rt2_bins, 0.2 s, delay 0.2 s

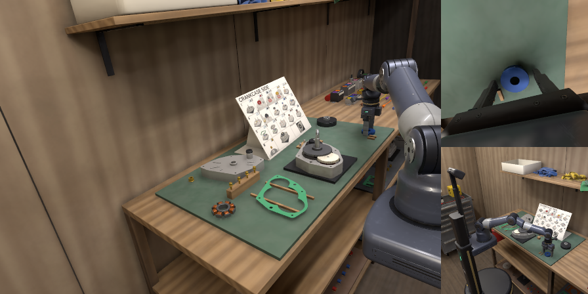R 385 -591 28, 0 0 -100, 5 -100 0, 78. Base. Camera -8 766 581, 66 -64 -40, -73 -67 -13

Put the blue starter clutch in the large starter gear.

0 128 128 128 128 128 128 136 128 128 128
